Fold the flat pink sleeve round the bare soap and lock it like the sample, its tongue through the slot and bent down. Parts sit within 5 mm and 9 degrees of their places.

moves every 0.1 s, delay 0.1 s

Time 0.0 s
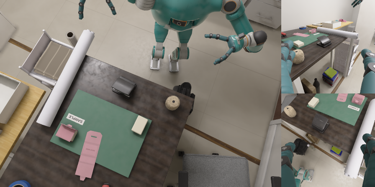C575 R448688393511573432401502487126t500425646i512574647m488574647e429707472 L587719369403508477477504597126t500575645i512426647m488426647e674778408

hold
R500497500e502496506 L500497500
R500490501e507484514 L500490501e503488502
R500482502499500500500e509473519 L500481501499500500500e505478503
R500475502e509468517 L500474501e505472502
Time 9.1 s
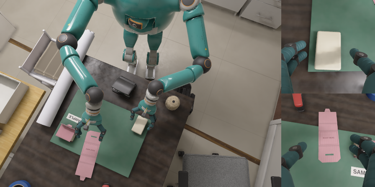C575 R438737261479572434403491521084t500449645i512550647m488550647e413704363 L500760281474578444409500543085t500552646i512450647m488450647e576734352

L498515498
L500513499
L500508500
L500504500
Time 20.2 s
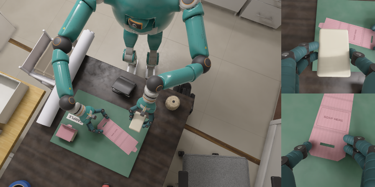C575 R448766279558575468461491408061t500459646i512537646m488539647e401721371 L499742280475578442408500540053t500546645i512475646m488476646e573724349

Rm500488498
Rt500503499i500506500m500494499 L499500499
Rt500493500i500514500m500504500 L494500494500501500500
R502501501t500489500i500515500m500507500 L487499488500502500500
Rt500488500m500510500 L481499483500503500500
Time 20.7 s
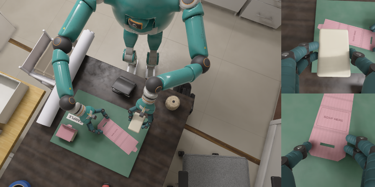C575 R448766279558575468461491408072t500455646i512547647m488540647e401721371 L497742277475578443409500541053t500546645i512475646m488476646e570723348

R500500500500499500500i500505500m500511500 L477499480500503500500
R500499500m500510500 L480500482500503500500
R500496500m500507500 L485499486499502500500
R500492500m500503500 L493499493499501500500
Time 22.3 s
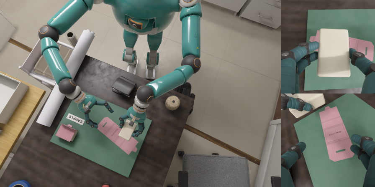C575 R451746285557564449423521439088t500447645i512552647m488553647e385713381 L488742269472578444411500545053t500546645i512476646m488476647e559719346

R502496504506516491500
R501495504506516491500
R502495503505516491500
R502496504505516491500
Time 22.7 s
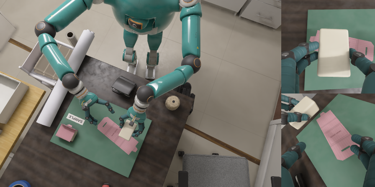C575 R452744286553561440415535461088t500447645i512552647m488553647e382710384 L488742269472578444411500545053t500546645i512476646m488476647e559719346

R502496504505516491500
R502495504505516491500
R503495503505516491500
R502495503505517491500
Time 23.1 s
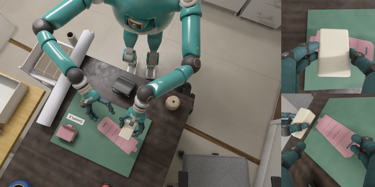C575 R453742287546558433414549484088t500447645i512552647m488553647e381708385 L488742269472578444411500545053t500546645i512476646m488476647e559719346

R502495504506517490500
R502496504506516490500
R502496504505516491500
R503495503505516491500
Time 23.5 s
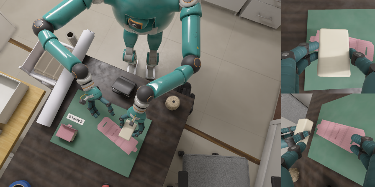C575 R453740289537558427421561508088t500447645i512552647m488553647e381709385 L488742269472578444411500545053t500546645i512476646m488476647e559719346

R503495503506516491500
R503496503506516491500
R502496504505516491500
R502496504505516491500
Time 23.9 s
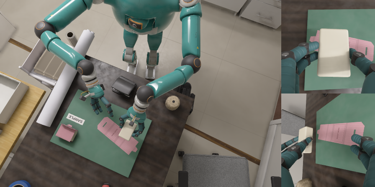C575 R454738290527559424434569531088t500447645i512552647m488553647e383711383 L488742269472578444411500545053t500546645i512476646m488476647e559719346

R502495503505516492500e507499493
R503495503505516492500
R503495504505516491500
R503495503505516491500
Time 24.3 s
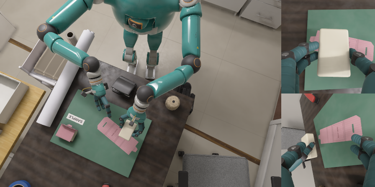C575 R455736292517562423453574549088t500447645i512552647m488553647e386712380 L488742269472578444411500545053t500546645i512476646m488476647e559719346

R503495503505516491500
R502495503505516491500
R502495503505516492500
R502496503505514493500
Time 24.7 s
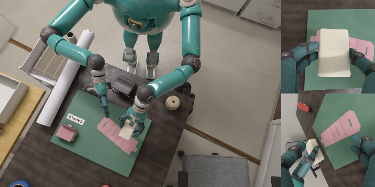C575 R456734293507566425477574563088t500447645i512552647m488553647e391712376 L488742269472578444411500545053t500546645i512476646m488476647e559719346

R502497502504512494500
R501498501502507496500
hold
hold
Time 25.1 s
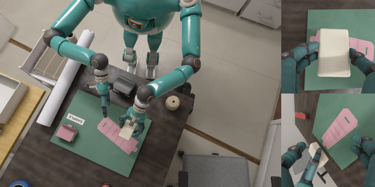C575 R456733293503568427489573567088t500447645i512552647m488553647e393712374 L488742269472578444411500545053t500546645i512476646m488476647e559719346

hold
hold
L501500500
R501500500
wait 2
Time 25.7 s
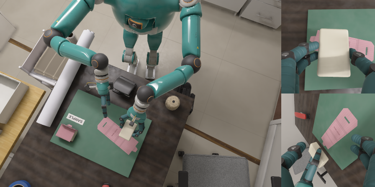C575 R456733293503568427489573567088t500447645i512552647m488553647e393712374 L488742269472578444411500545053t500546645i512476646m488476647e559719346

hold
B500502497
B501508487
B503516474
R501500500 B505524462
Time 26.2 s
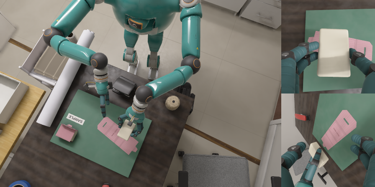C575 R453733295500568426491573568088t500447645i512552647m488553647e394712377 L484742269470578445413501548053t500546645i512476646m488476647e558719343

B506529455
B507530453
B506527457
B505521466
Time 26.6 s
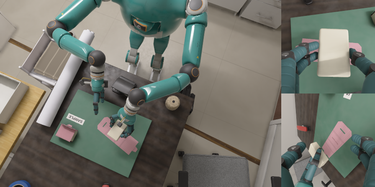C575 R445733298490568427500573568088t500447645i512552647m488553647e396712388 L472742269463578450420500560053t500546645i512476646m488476647e555719333

B503513478
L499499501
hold
R499500501
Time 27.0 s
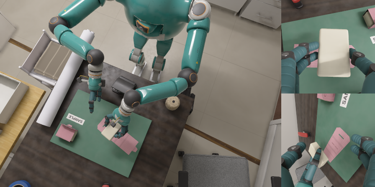C575 R442733299488568428503573568088t500447645i512552647m488553647e397712391 L468742269461578451422500563053t500546645i512476646m488476647e554719329

hold
hold
hold
hold
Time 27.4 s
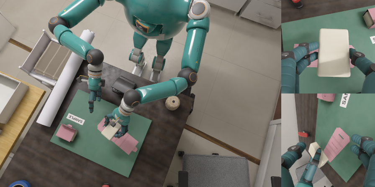C575 R442733299488568428503573568088t500447645i512552647m488553647e397712391 L468742269461578451422500563053t500546645i512476646m488476647e554719330

R499501500 L500501500
R494508496 L500509500
R488515491 L500520500
R485517490 L500530501
R486515491 L500534501
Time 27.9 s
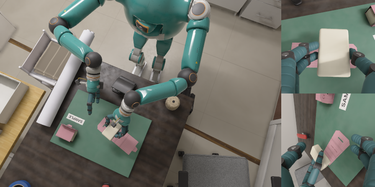C575 R438738296488568428503573568088t500447645i512552647m488553647e396715392 L468750269461578451422500563053t500546645i512476646m488476647e555723330

R492510495 L501530501
L501522500
L500511501500501501500
hold
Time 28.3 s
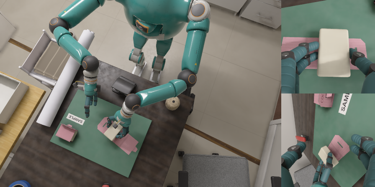C575 R436740295488568428503573568088t500447645i512552647m488553647e396716393 L468760269461578451422500563053t500546645i512476646m488476647e556728331

L500500500500500500500
L500500500
L500501500
L500507497500499500500
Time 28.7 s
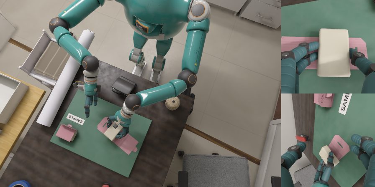C575 R436740295488568428503573568088t500447645i512552647m488553647e396716393 L468760269461578451422500563053t500546645i512476646m488476647e556729331

L501513494500498500500
L501515496
L501511498
L500506499
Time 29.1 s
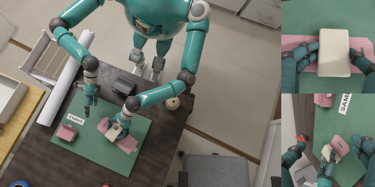C575 R436741295488568428503573568088t500447645i512552647m488553647e396716393 L468766267461578450421500562053t500546645i512476646m488476647e555731332

hold
hold
hold
R503508492 Lt500494500i500505499m500504499
R506516484 Lt500501500i500501500m500501500
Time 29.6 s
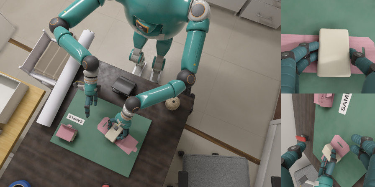C575 R436741294488568428503573568088t500447645i512552647m488553647e397716392 L468766267461578450421500562053t500546645i512476646m488476647e555731332

R509522480 Lt500502500i500498500m500498500
R509522480 L500498500500499500500t500503500i500497500m500497500
R509520481 L500488500502497502500t500503500i500496500m500496500
R507517484 L501477499504495505500t500507500i500488500m500488500
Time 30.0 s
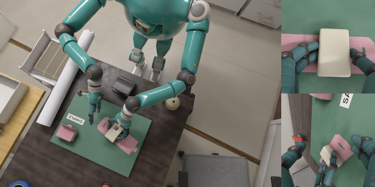C575 R440751285488568428503573568088t500447645i512552647m488553647e403721387 L468764267462578451420499560059t500549645i512473646m488473647e555730332

R505510491 L505474496505492508500t500514500i500475500m500475500
L509479494507490509500t500511500m500477500
L512485491508489510500t500504500
L514490489508488510500t500497500e506503500
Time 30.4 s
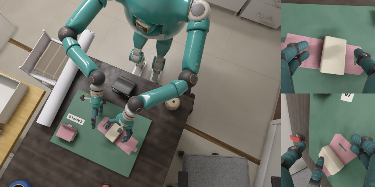C575 R441753283488568428503573568088t500447645i512552647m488553647e405722385 L471755265458577452414483548093t500561646i512450647m488450647e557727331

L515494488508487511500t500494500
L515494489508488511500t500494500
L516494488508488511500
L516496488508488511500
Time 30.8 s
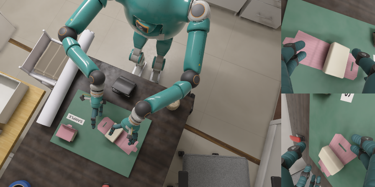C575 R441753283488568428503573568088t500447645i512552647m488553647e405722385 L478752260454576454411464528089t500555646i512448646m488448647e561729331

L515498489508488510500
L514499489508488510500
L513500489508488511500
L513502490508488511500
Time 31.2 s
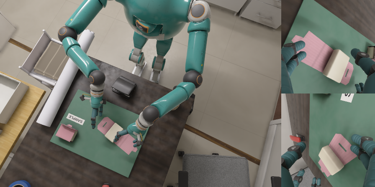C575 R441753283488568428503573568088t500447645i512552647m488553647e405722385 L484751255451574455415448507088t500554646i512448646m488448647e564730331

L513502491508488511500
L513503491508488511500
L513505490508488510500
L513505490508488510500
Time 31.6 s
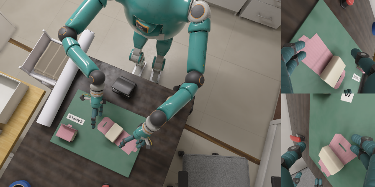C575 R441753283488568428503573568088t500447645i512552647m488553647e405722385 L490753251448572454425436485088t500554646i512448646m488448647e567733332

L512504491508488511500
L512505491508488510500
L511504492506490509500
L508503494504493507500
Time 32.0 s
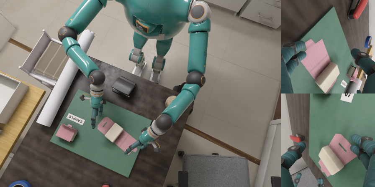C575 R441753283488568428503573568088t500447645i512552647m488553647e405722385 L494754247445569453439428466088t500554646i512448646m488448647e569735332

L504502497503496503500
hold
hold
hold
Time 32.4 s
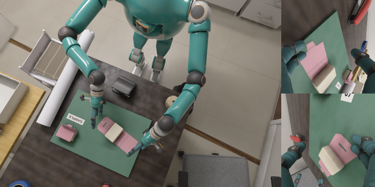C575 R441753283488568428503573568088t500447645i512552647m488553647e405722385 L495755246445569453443428462088t500554646i512448646m488448647e569735332

R501505497501500500500 L498506500499501500500
R501510495 L497511500
R501512496 L497514500
R500511498 L499510500
